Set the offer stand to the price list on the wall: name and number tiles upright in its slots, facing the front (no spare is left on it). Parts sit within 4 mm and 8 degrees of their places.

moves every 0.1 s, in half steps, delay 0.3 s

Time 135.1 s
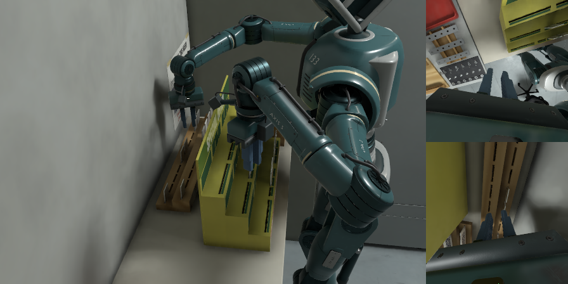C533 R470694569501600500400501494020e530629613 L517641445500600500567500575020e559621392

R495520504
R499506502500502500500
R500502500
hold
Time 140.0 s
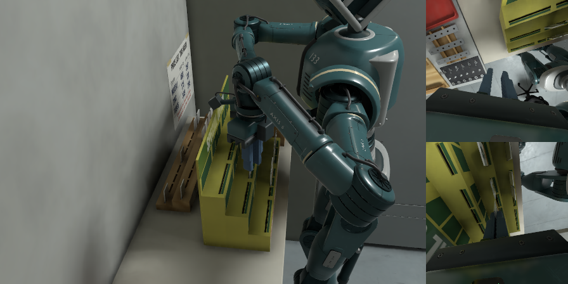C533 R521678516498599490598500482002e524622598 L517641445500600500567500575020e559620392

hold
hold
hold
R500502500
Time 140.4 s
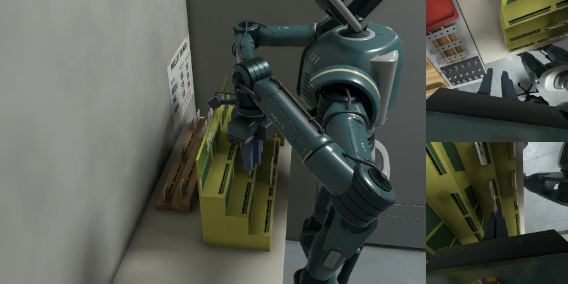C533 R521683516498599490598500482002e524624598 L517641445500600500567500575020e559620392

R500506500
R501510502498500501500
R501510502
R501508504
R501506502502500499500
R500506500506500500500
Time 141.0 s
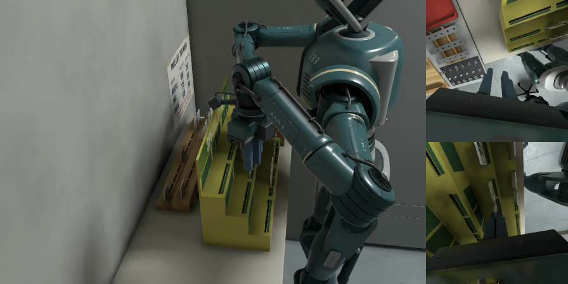C533 R521684517498599489598500482002e524625599 L517641445500600500567500575020e559620392

R499508498508500500500
R499508496510500499500
R499508496512500497500
R499510496510500497500
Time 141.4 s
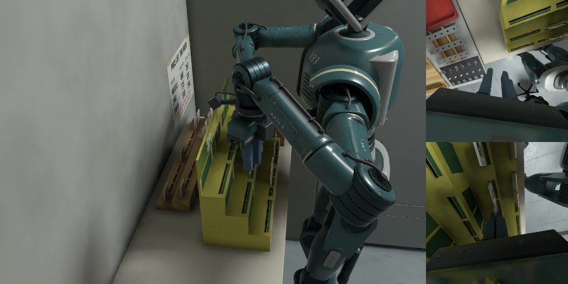C533 R521686517498600492598501482002e524625596 L517641445500600500567500575020e559620392

R499510498506500500500
R499510498
R500510500
R500508500
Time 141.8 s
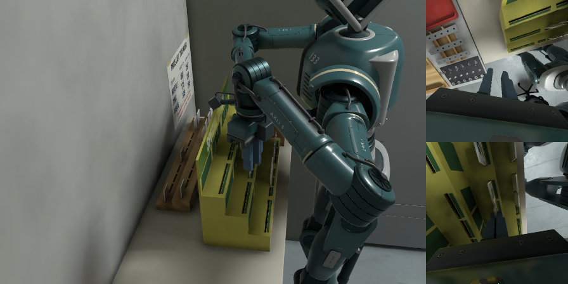C533 R521688516500600499598500482002e523625592 L517641445500600500567500575020e559620392

R500500500
hold
hold
hold
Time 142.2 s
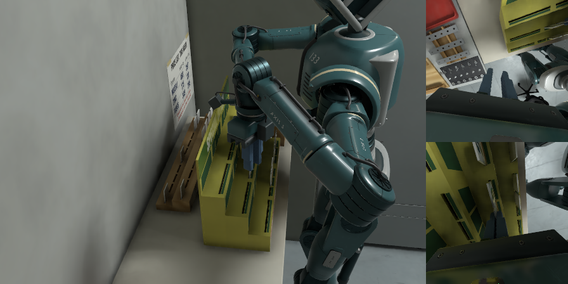C533 R521689516499600500598501482002e523625592 L517641445500600500567500575020e559620392

hold
hold
R498500501500500500518
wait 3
R502492499
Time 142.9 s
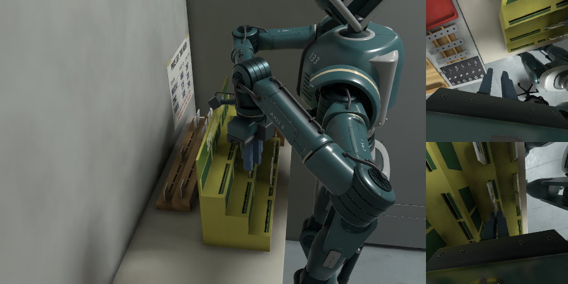C533 R521689516499600500598501482013e523625592 L517641445500600500567500575020e559620392

R500470500500502500500
R498446507500512500500
R494428523502536499500
R490416538501558498500
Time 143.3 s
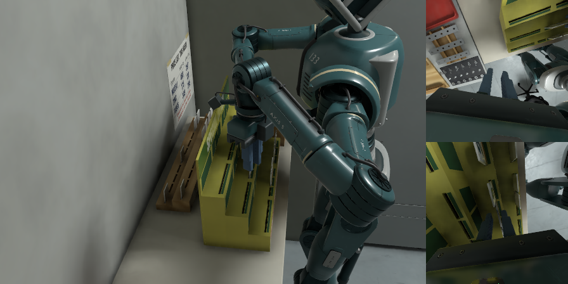C533 R521686516499600499598501481020e523624592 L517641445500600500567500575020e559620392

R484414553499568498500
R478414560500572500500
R475416565500572500500e526446555
R472420568502572499500
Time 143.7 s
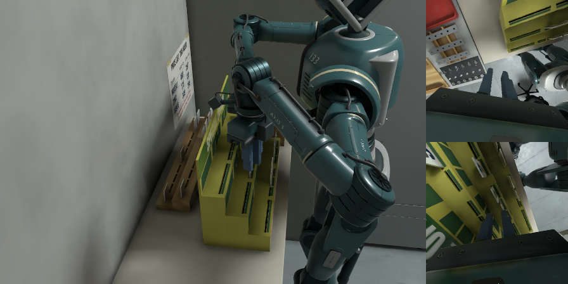C533 R519668524500600500584500446020e525615600 L517641445500600500567500575020e559620392

R466426570502572499500
R455436575500572500500
R439456584499572498500
R427478592499572498500
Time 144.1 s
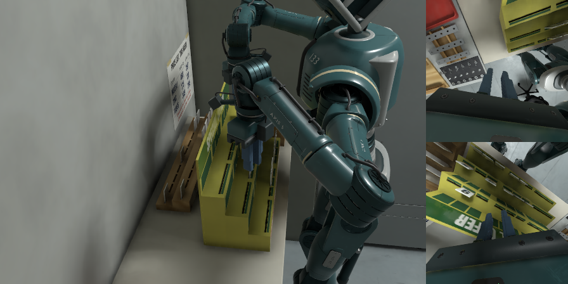C533 R512650539499600500542500409020e531605612 L517641445500600500567500575020e559621392

R426512596502572499500
R432542595502572499500
R446570588502572499500e519530538
R462590584502572501500e522536539
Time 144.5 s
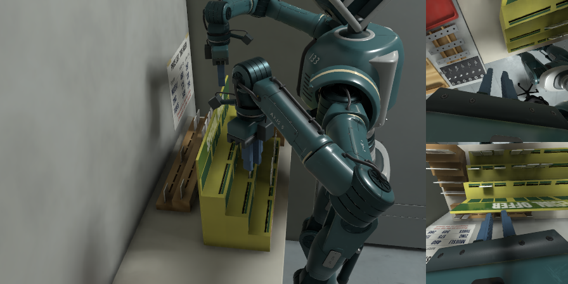C533 R497645559500600500488500401020e537604622 L517641445500600500567500575020e559621392

R471602579501572502500e521544538
R477604573501572502500e520546532
R483596563501572502500
R490588551500572500500
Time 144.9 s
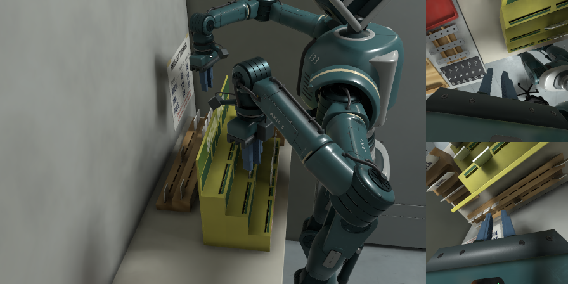C533 R488664577500600500437500422020e542612630 L517641445500600500567500575020e559620392

R494582545500572500500
R495578539502570499500
R495578535502570499500e506530505
R498570528501562502500
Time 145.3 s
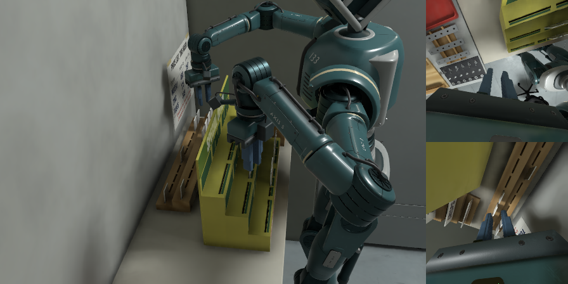C533 R485684590500600500405500467020e545622635 L517641445500600500567500575020e559620392

R499556519501544502500
R500540508500526500500
R499522502500514500500
R500510500
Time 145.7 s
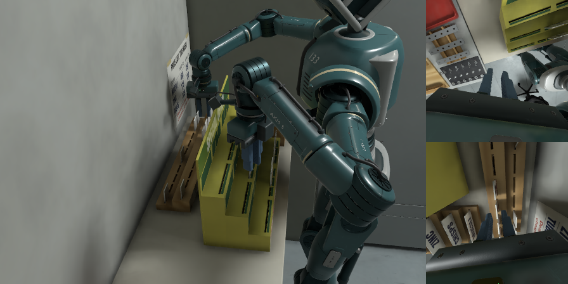C533 R484699596500600500401500512020e547628636 L517641445500600500567500575020e559620392

hold
R500500500500500500500
hold
R500500500
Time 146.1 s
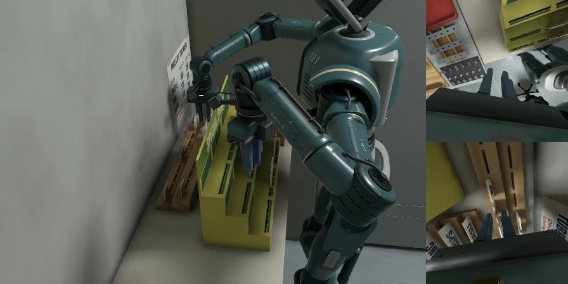C533 R484702597500600500402500519020e547630636 L517641445500600500567500575020e559620392

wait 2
R502510499501500502500
R502520501
R502518501
R500510500501500502480
R500506500
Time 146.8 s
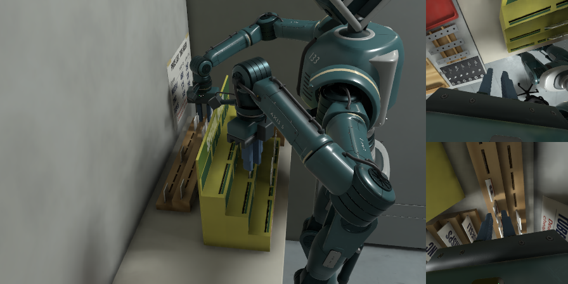C533 R484704597500600500402499519020e547631636 L517641445500600500567500575020e559620392

hold
hold
hold
hold
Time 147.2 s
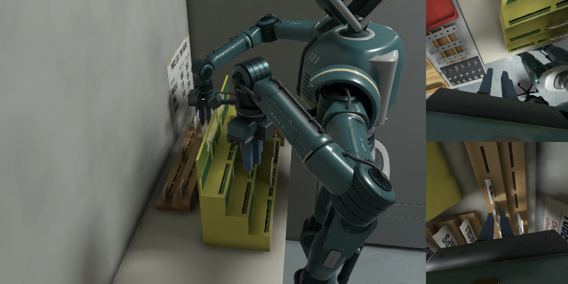C533 R484706597499600501402499519005e547632636 L517641445500600500567500575020e559620392

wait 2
R500496500
R500482500
R502466499499496498500
R506452498500482500500
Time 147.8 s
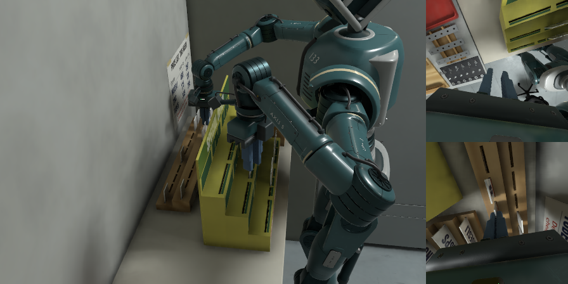C533 R484706597498600501402498519002e547632636 L517641445500600500567500575020e559620392

R509444495502466499500e504466507
R514434490502450499500
R518426482499436498500
R514418469499432498500
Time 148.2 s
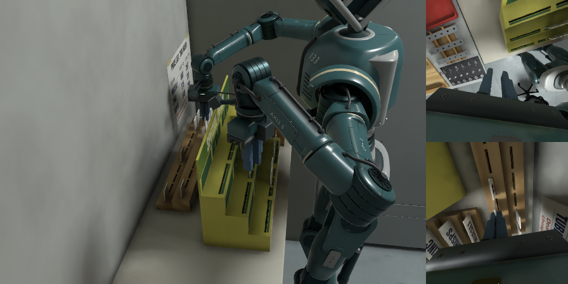C533 R485698597498600501400498509002e548627637 L517641445500600500567500575020e559620392

R509410458499430498500
R504414449499430498500e482456480
R499420446500430500500
R497422445500432500500
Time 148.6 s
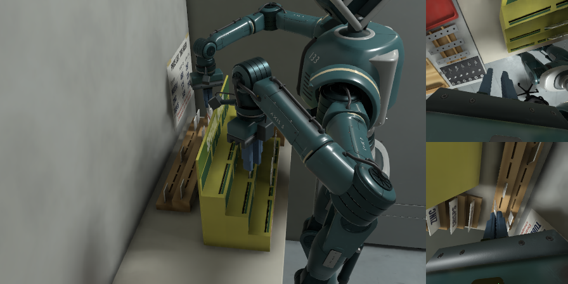C533 R488681591499600501407499462002e548619637 L517641445500600500567500575020e560620392

R497422440499432498500
R497422438499430498500
R496424437500430500500
R498426436500432500500e474462453
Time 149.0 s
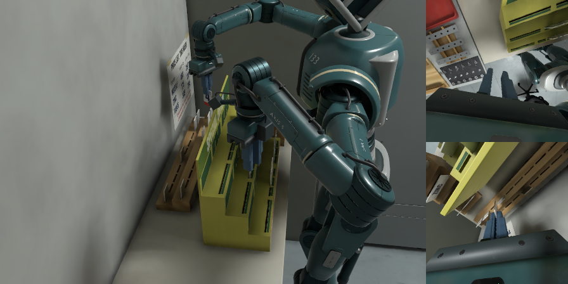C533 R488662579499600500440500420002e542611631 L517641445500600500567500575020e559620392

R502428435500432500500e475462449
R506432434500430500500e477468448
R511438430498430501500e479472448
R526448424496430501500e485472454
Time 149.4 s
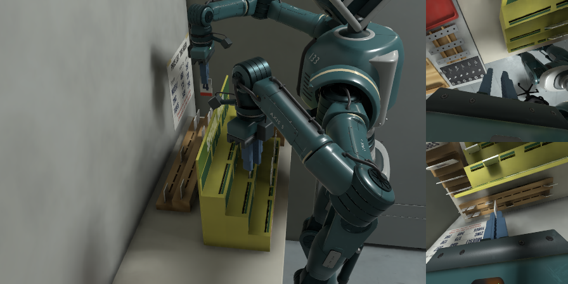C533 R488645565500600500489500401002e536603620 L517641445500600500567500575020e559620392

R541462417496430501500e494464458
R551480410495432504500e493472460
R558498406495432504500e486492458
R554526405495434504500e478512454
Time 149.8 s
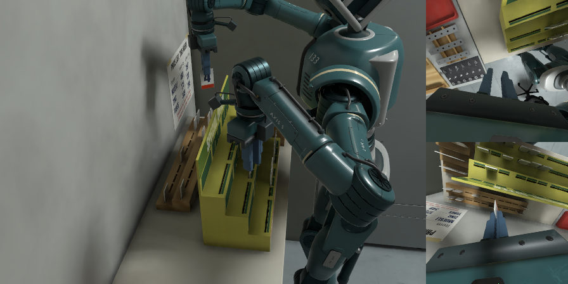C533 R493633549500600499541499409002e533596610 L517641445500600500567500575020e559620392

R544556406495438504500e473530450
R528578409495446504500e470544448
R512592418495452504500e472550448
R497598430495458504500e476560453
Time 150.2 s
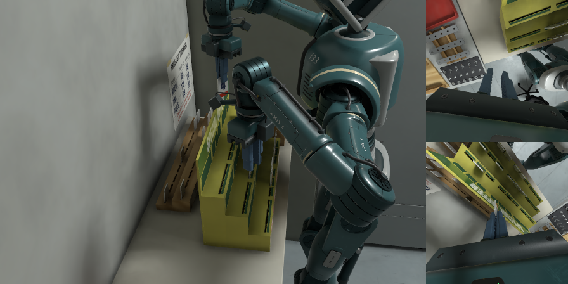C533 R505635528498600495581499441002e529597599 L517641445500600500567500575020e559621392

R486594446495464504500e481566462
R485576469497478503500
R488554487497490503500
R493530496
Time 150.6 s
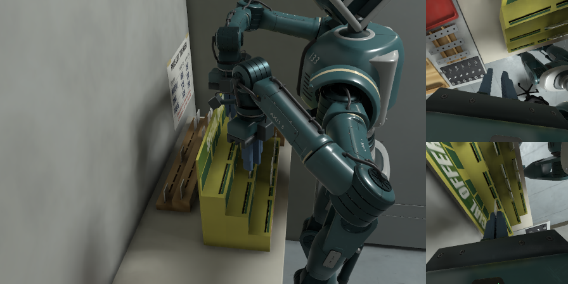C533 R507656511499600492596499474002e523610588 L517641445500600500567500575020e559620392

R496512501
R499504502500500500500
hold
R500500500
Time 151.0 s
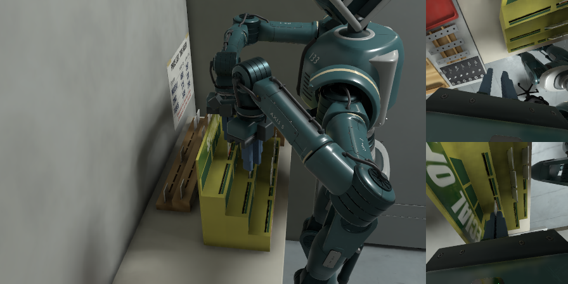C533 R505666508498599489598500482002e523615587 L517641445500600500567500575020e559620392

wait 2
R500502500
R501506502
R502510501
R501508504
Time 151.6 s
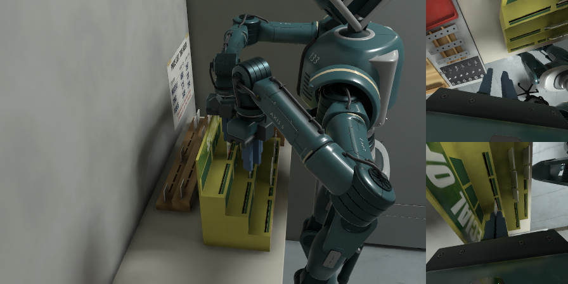C533 R505666508498599489598500482002e523615588 L517641445500600500567500575020e559620392

R501506504
R501506502502498499500
R499508498506500500500
R499508496508500500500
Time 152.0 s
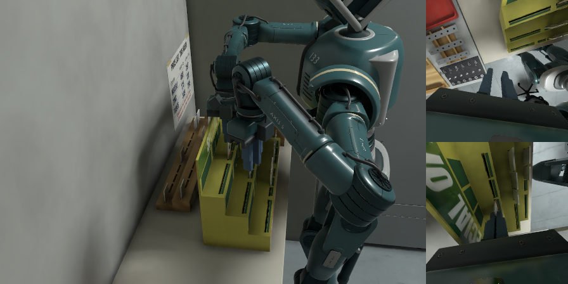C533 R505668508498599489598500482002e523616588 L517641445500600500567500575020e559620392

R498508494510500499500
R498508494510500497500
R499508496510500497500
R499508498
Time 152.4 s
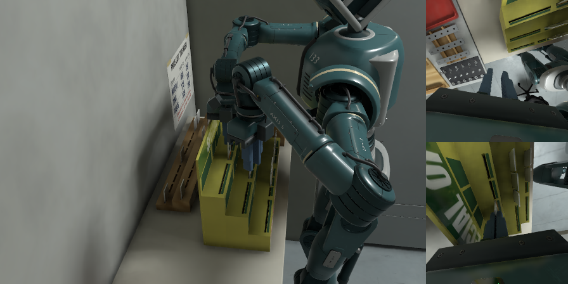C533 R505670508498600495598501482002e522616584 L517641445500600500567500575020e559620392

R499510498
R500512500
R500508500
R500500500
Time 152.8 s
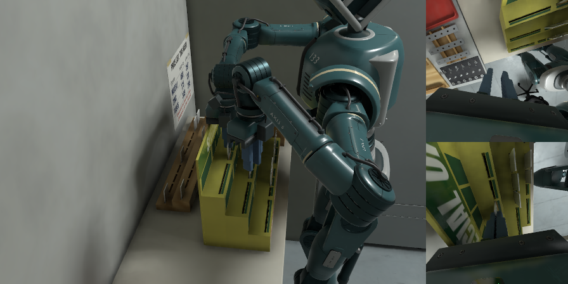C533 R505672507500600499598500482002e522616581 L517641445500600500567500575020e559620392

hold
hold
hold
hold
hold
